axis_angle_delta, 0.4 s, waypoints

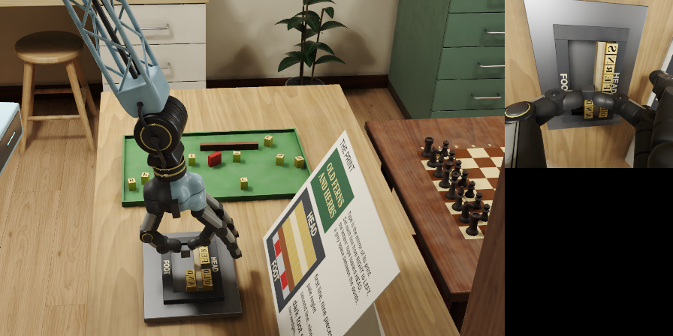R 561 -67 71, 13 2 -99, 98 15 14, 10, tips 0 -19 158, 30 95 177, 0 15 161, -30 94 176. Camera 698 -1245 1030, -1 84 -55, 100 3 3

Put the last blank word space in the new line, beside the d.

position: 0.1 -1.7 -0.5; rotation: -0.53 -0.46 0.71 0.7; gripper: 0.0; thumb: 0.0 0.5 -0.2; index: 0.0 0.0 0.0; middle: 0.0 -0.8 -0.4; ring: 0.0 0.0 0.0
